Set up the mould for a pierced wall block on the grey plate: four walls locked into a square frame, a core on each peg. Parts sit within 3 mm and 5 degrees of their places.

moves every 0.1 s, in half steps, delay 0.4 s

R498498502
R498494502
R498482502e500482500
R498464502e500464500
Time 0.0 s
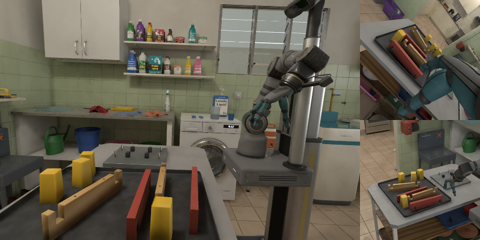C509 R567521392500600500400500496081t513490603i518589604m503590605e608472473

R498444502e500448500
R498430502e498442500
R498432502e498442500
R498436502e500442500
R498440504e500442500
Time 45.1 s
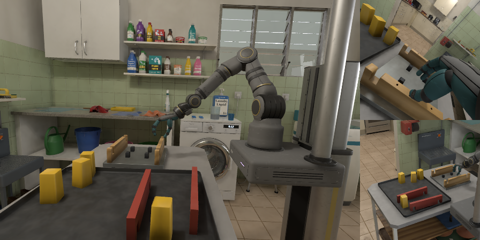C509 R480549467481596482402481504033t510522604i518567605m503568606e575461484

R531492324510500472500e491490406
R549494323512502478500e501494424
R569496327512504488500
R587498333512504498500
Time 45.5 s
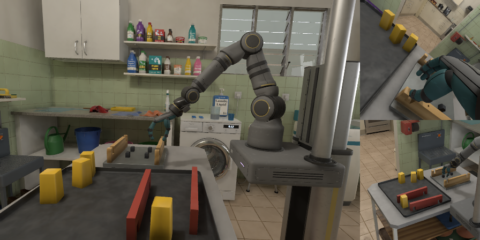C509 R481548441496599486400496504033t510522604i518567605m503568606e568452460

R602498340512504506500
R610500348510504512500
R606510364508504514500
R596524381506504512500
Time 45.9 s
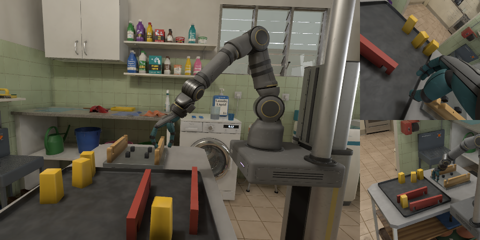C509 R487547418507599491400507505033t510522604i518567605m503568606e568451447

R573542411
R545556441502502502500
R524552472502500500500
hold
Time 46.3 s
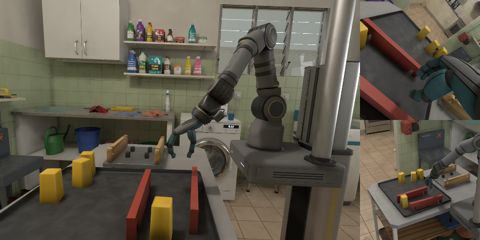C509 R505548392502600498400502507033t510522604i518567605m503568606e572450439

hold
hold
hold
hold
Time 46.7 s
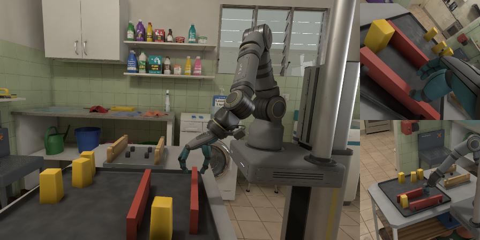C509 R513555382500600500400500508033t510522604i518567605m503568606e566453433

hold
hold
R498498504
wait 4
R500518502
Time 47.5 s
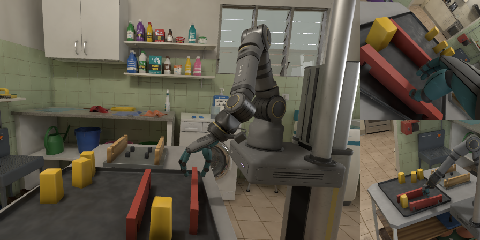C509 R513557382500600500400500508033t510522604i518567605m503568606e564454432

R500536502
R500552502
R500556502
R500552502
R500544502
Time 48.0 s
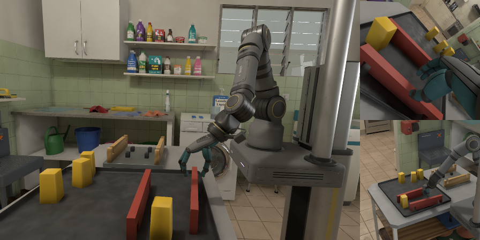C509 R513557382500600500400500508033t510522604i518567605m503568606e564454432

hold
R500514500
hold
hold
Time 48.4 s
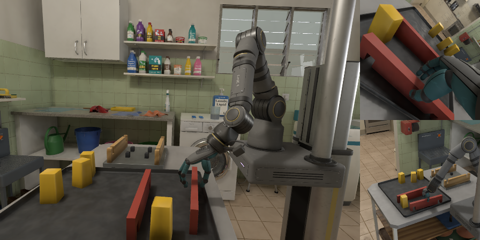C509 R513566382500600500400500508033t510522604i518567605m503568606e559457429

R500500502
hold
Rt501506500i500495501m500494500
Rt501510499i501497501m500497501
Rt501512497i502493499m500493498
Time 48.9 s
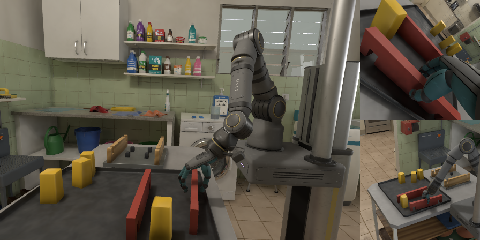C509 R513569382500600500400500508033t510522604i518567605m503568606e556459427

Rt502512497i501493499m500493498
Rt502512497i500493499m500493498
Rt502511497i500493499m500493498
Ri500493499
Rt502511496
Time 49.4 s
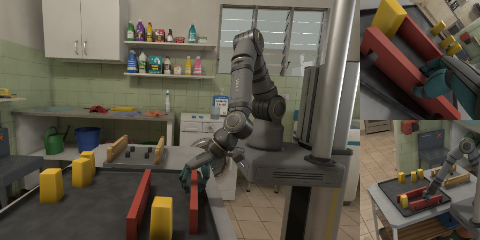C509 R513569382500600500400500508018t511531603i519562605m503562605e556459427

hold
Rm500494498
Rt502512496i499494498
hold
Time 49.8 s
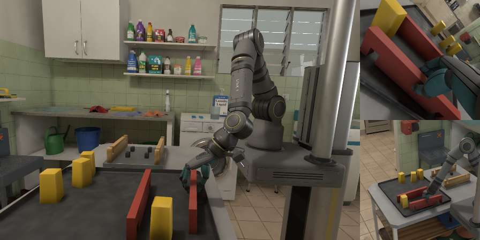C509 R513569382500600500400500508013t512533603i520559605m503560604e556459427

hold
R500488502
R500474502
R500458502
R500446502
R498434502
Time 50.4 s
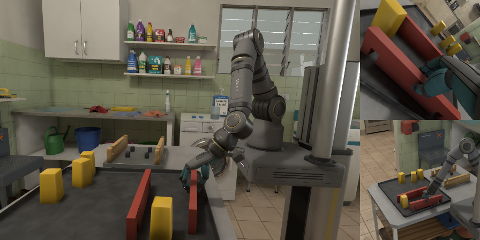C509 R513569382500600500400500508013t512533603i520559605m503559604e556459427

R498424502
R498424502
R500430502
R500450502
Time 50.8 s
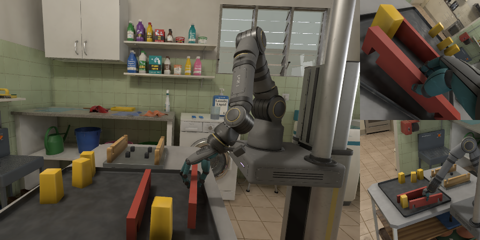C509 R513564382500600500400500508013t512534604i520560605m503559604e560456429

hold
hold
hold
hold
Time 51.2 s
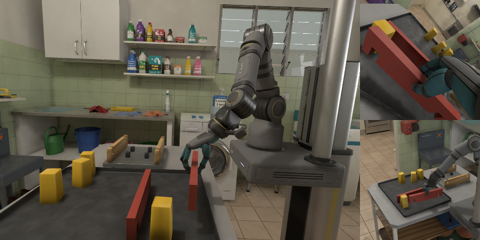C509 R513553382500600500400500508013t512534604i520560605m503559604e567452433

R496480506
R490462514
R472450532500506500500
R455450555500512500500
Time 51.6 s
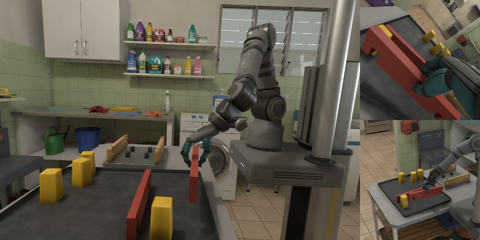C509 R513549382500600500400500508013t512534604i520560605m503559604e570451434

R431460579500522500500
R416474599500530500500
R402484616500540500500
R396494626500548500500
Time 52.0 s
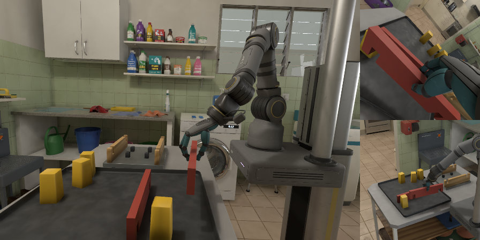C509 R512545384500600500400500508013t512534604i520560605m503559604e573450436

R394496630500556500500
R396498634500560500500
R400498638500564500500e434522519
R404498641500566502500e432526523
